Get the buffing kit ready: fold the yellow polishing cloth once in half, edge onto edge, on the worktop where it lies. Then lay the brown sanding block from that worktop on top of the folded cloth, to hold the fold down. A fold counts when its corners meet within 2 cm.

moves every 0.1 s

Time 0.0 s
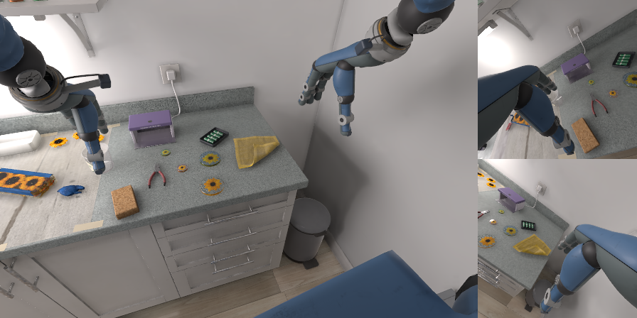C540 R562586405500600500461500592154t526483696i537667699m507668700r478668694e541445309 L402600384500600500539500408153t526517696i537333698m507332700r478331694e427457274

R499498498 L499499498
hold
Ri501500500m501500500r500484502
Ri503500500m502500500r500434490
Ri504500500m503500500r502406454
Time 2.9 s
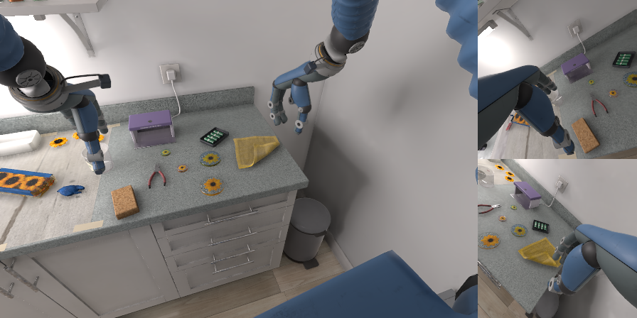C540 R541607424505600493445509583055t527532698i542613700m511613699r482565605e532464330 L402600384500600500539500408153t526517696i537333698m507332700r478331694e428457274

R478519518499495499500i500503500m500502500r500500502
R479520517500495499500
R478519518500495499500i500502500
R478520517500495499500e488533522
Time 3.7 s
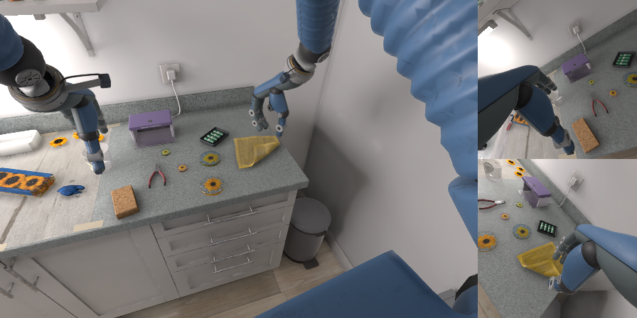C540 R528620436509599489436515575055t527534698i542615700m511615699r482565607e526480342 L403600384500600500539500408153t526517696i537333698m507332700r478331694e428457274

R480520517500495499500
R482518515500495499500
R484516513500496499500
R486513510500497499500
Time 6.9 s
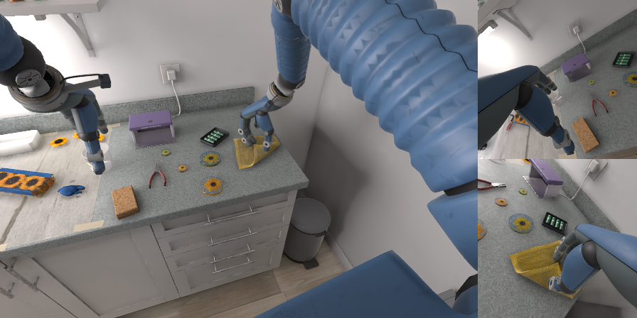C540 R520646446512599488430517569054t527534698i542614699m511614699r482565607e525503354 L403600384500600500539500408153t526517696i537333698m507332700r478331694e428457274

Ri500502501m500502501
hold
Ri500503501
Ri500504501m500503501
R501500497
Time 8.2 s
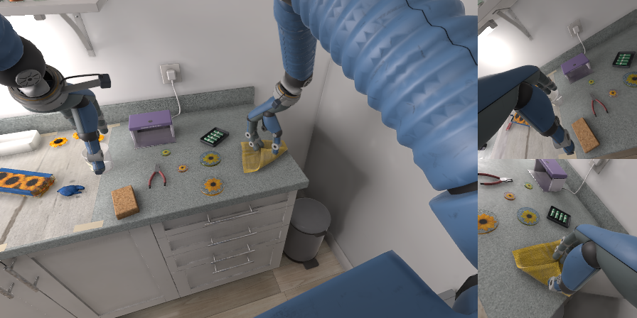C540 R528644437517597484431524568057t527534698i542618701m511617700r482565607e524499352 L403600384500600500539500408153t526517696i537333698m507332700r478331694e428457273

R524497476i500498499e507495501
R524498476i500498499e510494501
R524497476e511494501
R523496476e511494501
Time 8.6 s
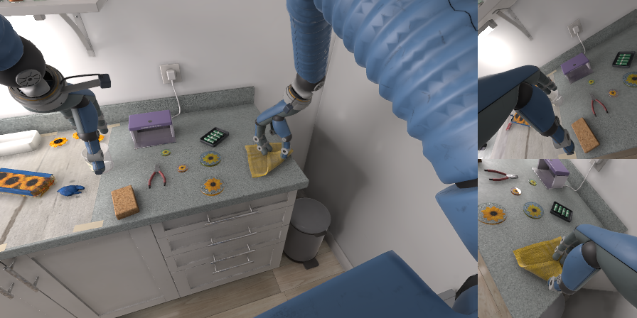C540 R536643430517597484431524568056t527534698i542616700m511616700r482565607e528493351 L403600384500600500539500408153t526517696i537333698m507332700r478331694e427457274

R524496475e510494501
R524495476e511494501
R524495475e511494501
R523495476e512495501
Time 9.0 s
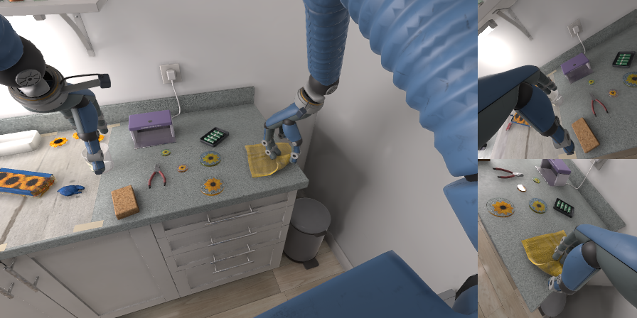C540 R543643423517597484431524568056t527534698i542616700m511616700r482565607e533488350 L403600384500600500539500408153t526517696i537333698m507332700r478331694e427457274

R523495476e511495501
R524493476e511494500
R522488478e509492498
R514475486500502500500e501488492
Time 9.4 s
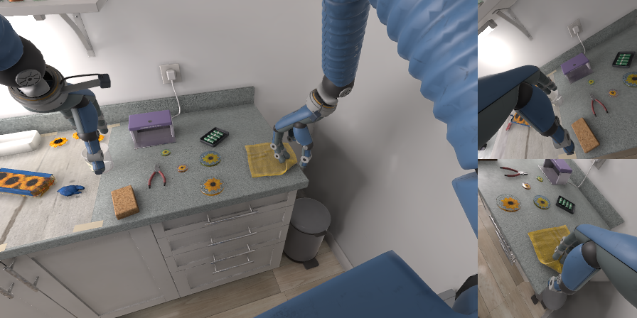C540 R550641416517597484431524568056t527534698i542616700m511616700r482565607e537483348 L402600384500600500539500408153t526517696i537333698m507332700r478331694e427457274

R502463498501504501500e492486488
R485465516503510502500e482493489
R471475532504515502500e475504495
R462488543506520503500e472515501
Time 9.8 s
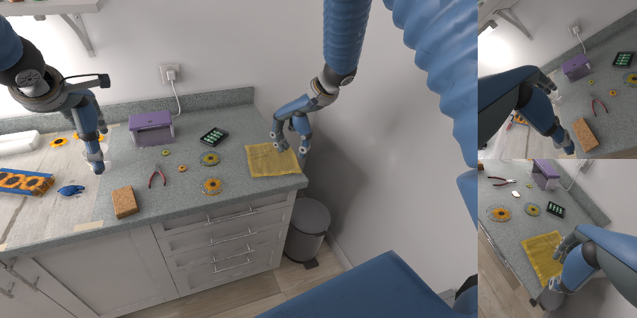C540 R546631422513598485438520576056t527534698i542616700m511616700r482565607e535478345 L402600384500600500539500408153t526517696i537333698m507332700r478331694e427457274

R457495549507522503500e471521503
R456498550509523504500e472523504
R455499550509523504500e472524504
R455498550510523504500e472526504
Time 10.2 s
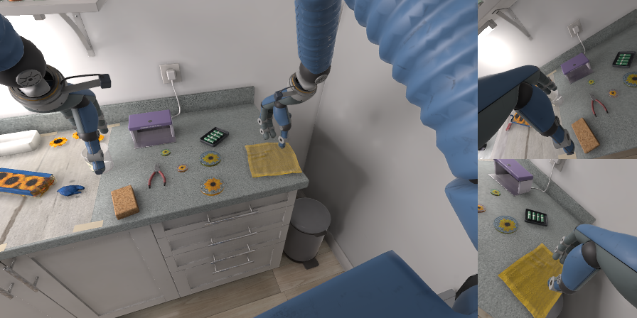C540 R533631438506599490459512590056t527534698i542616700m511616700r482565607e527483344 L403600384500600500539500408153t526517696i537333698m507332700r478331694e428457274

R455498549510522504500e471528504
R457499546510521504500e473529504
R461499541510519503500e474529504
R469498532508515503500e480526504
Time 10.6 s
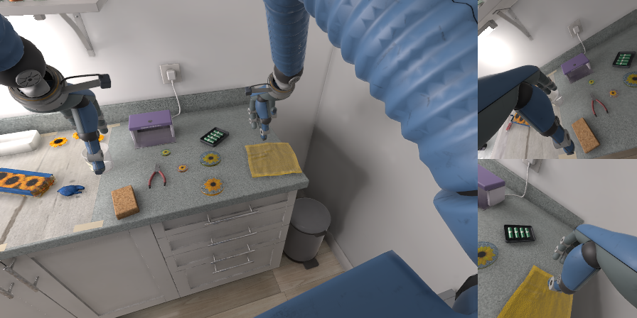C540 R521632453502600497480503598056t527534698i542616700m511616700r482565607e518489344 L403600384500600500539500408153t526517696i537333698m507332700r478331694e428457274

R477498522506510502500
R486497513505506502500
hold
hold
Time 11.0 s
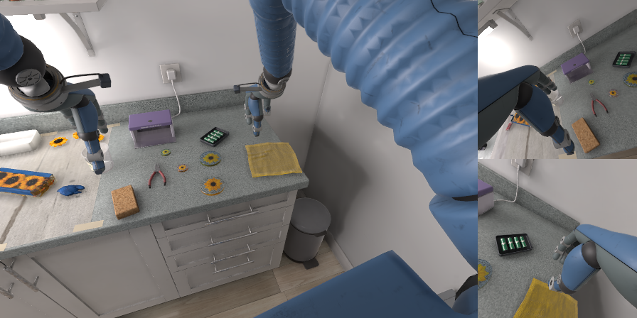C540 R516631458500600501487499599056t527534698i542616700m511616700r482565607e515492344 L403600384500600500539500408153t526517696i537333698m507332700r478331694e428457273

hold
hold
hold
hold
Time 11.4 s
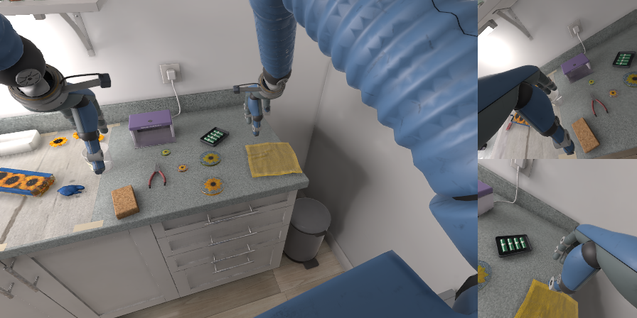C540 R516631458500600502487498599056t527534698i542616700m511616700r482565607e515492344 L403600384500600500539500408153t526517696i537333698m507332700r478331694e428457273

hold
R501499496
hold
R501500496
hold
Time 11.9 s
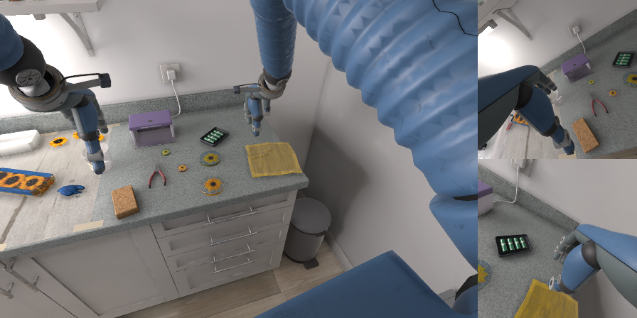C540 R516632458499600502487498599056t527534698i542616700m511616700r482565607e515492344 L403600384500600500539500408153t526517696i537333698m507332700r478331694e428457273

hold
hold
hold
R502500491
R504503483
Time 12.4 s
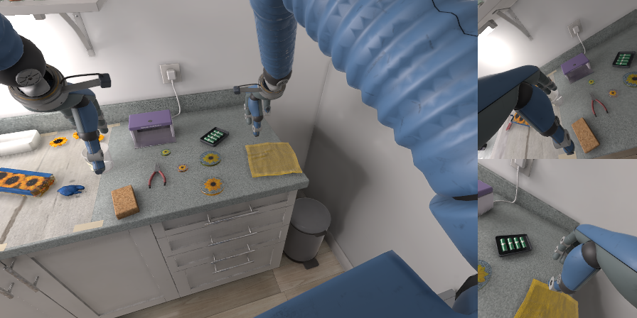C540 R516632458500600502487498599056t527534698i542616700m511616700r482565607e515492344 L403600384500600500539500408153t526517696i537333698m507332700r478331694e428457273

R508509468499500500500
R512514456499500499500
R514520447e477507489
R514525446e484507494
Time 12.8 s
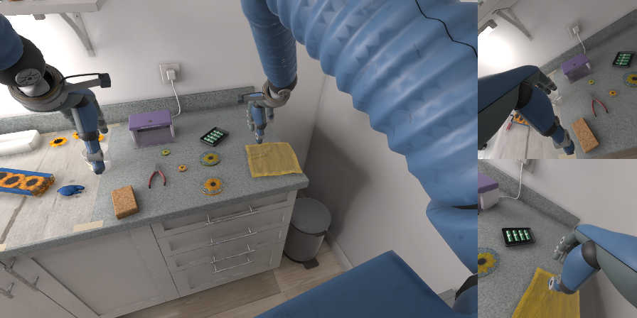C540 R519635448499600502487498599056t527534698i542616700m511616700r482565607e508493339 L403600384500600500539500408153t526517696i537333698m507332700r478331694e427457273

R511529457e493512502
R508531472e498517509
R503527486e503518512
R498520495e506515513
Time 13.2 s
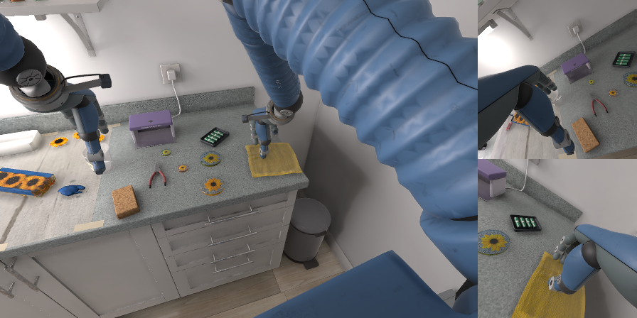C540 R522644438500600502487498599056t527534698i542616700m511616700r482565607e503497338 L403600384500600500539500408153t526517696i537333698m507332700r478331694e428457274

R492511501e507510511
R486503506e508506509
R481502509e508506509
R478501512e508507509
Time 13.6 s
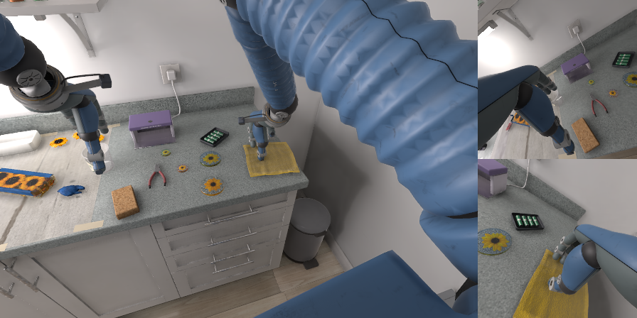C540 R519647439500600500487500599056t526534698i542615699m511615700r482565607e504498340 L403600384500600500539500408153t526517696i537333698m507332700r478331694e428457274

R476501514e508508510
R476501515t501501500e509507510
R477501514i499500501e509508511
R479501512t501502500e510508511
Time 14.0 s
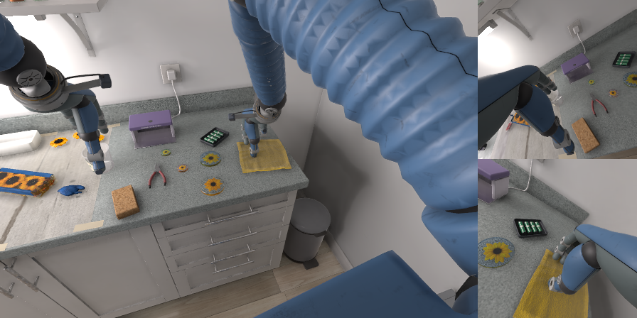C540 R512647444501600500487500599055t526534698i542615700m511615700r482565607e507498342 L403600384500600500539500408153t526517696i537333698m507332700r478331694e428457274

R483498509m500501500e510506510
R488493506t502502499e512501508
R494483503i501502500e517492507
R501473504e528482507
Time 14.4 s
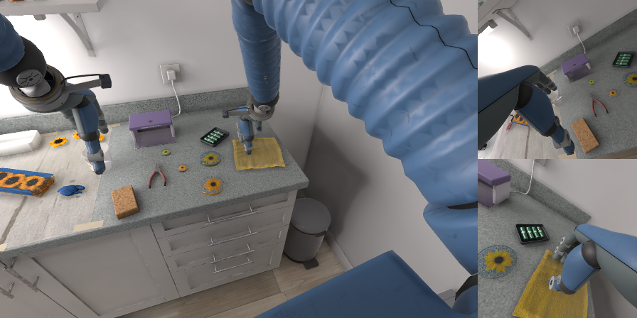C540 R508646447501600500487500599054t527536697i541615700m511616700r482565607e509497342 L403600384500600500539500408153t526517696i537333698m507332700r478331694e428457274

R510464510t500499501e546475513
R518463516t499499501e567473521
R521468518e572479524
R518476516501500501500e568486524
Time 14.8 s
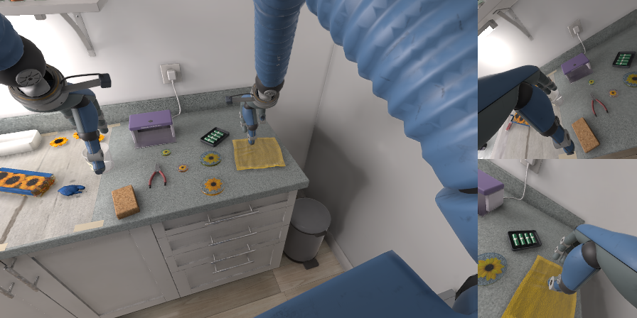C540 R512635452501600501487499599055t527535698i542616700m511616700r482565607e521488345 L403600384500600500539500408153t526517696i537333698m507332700r478331694e428457274

R512486509e550494518
Re530501513
hold
hold
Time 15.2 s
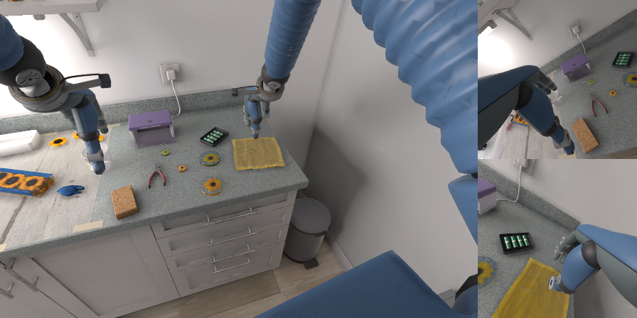C541 R515632454500600501488499599055t527535698i542616700m511616700r482565607e531485347 L403600384500600500539500408153t526517696i537333698m507332700r478331694e427457273

hold
hold
R500504499t500504500i500495500m500496500
R500509500t500504499i500497499m500498499r500500499e504516511
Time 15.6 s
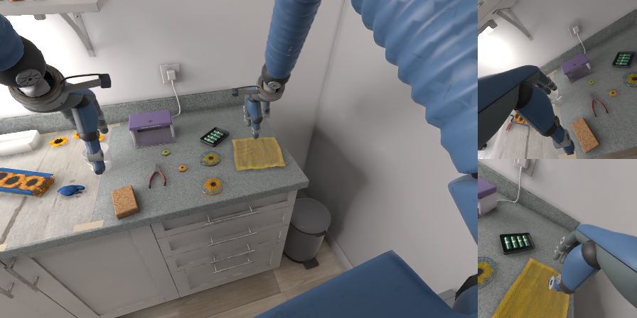C540 R515632455500600502488498599055t527535698i542616700m511616700r482565607e531485347 L403600384500600500539500408153t526517696i537333698m507332700r478331694e428457274

R500518503t500512498i499494499m500495499r500500496e497525514
R500525505t500502500i500498500m500499500r500500499e491532515
R500529505t500507499i500495500m500496500r500500497
R500528504t500497500i500501500m500500501r500500502
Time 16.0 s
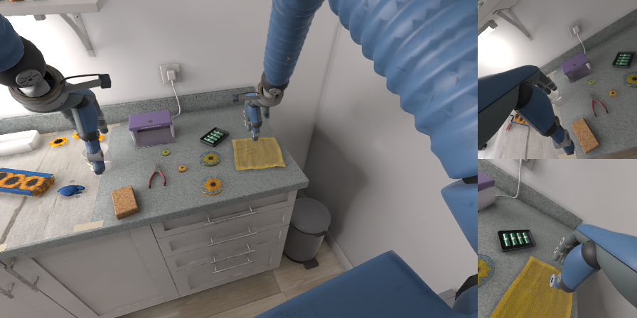C540 R515639457500600501487499599042t527542697i542610700m511611699r482565605e528491350 L403600384500600500539500408153t526517696i537333698m507332700r478331694e428457274

R500523502t500496500
R500519500
R499514499t500497501
R499512497
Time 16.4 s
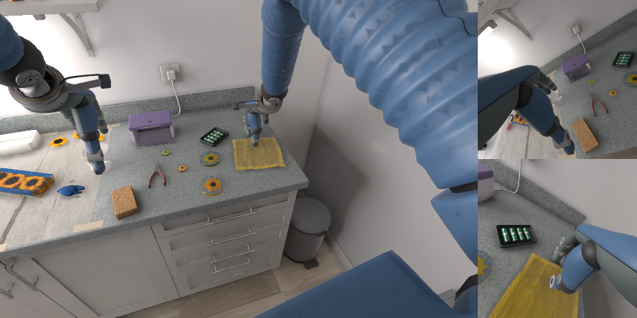C540 R515646458500600501487499599046t526539697i541611699m511611700r482565606e523498351 L403600384500600500539500408153t526517696i537333698m507332700r478331694e428457273

hold
R500505497
hold
R500505498
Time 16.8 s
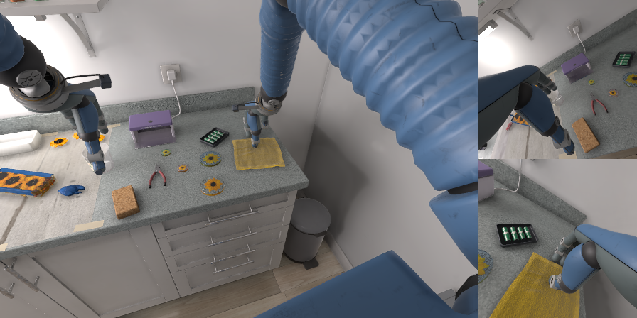C540 R515647458500600501487499599046t526540698i541611699m511611700r482565606e523499352 L403600384500600500539500408153t526517696i537333698m507332700r478331694e428457274

hold
Rt501498501
Rt500503501i500497501m500495500
R500502497
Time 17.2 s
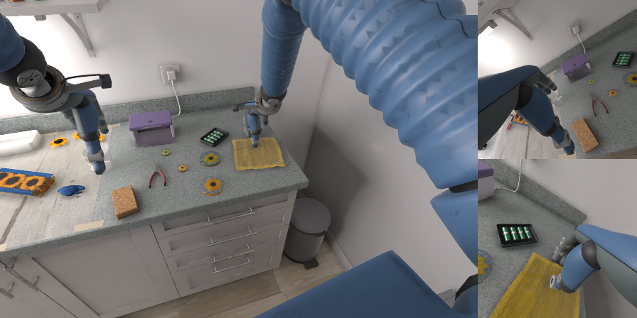C540 R515647458500600500487500599045t526540698i541611700m511611700r482565606e524499352 L403600384500600500539500408153t526517696i537333698m507332700r478331694e428457274

R501500496t501505500i500496500m500494500
R501500495t501506500i500493500m500495500
R501500495t501506500m500495500
R500500494t500505500i500494500m500494500
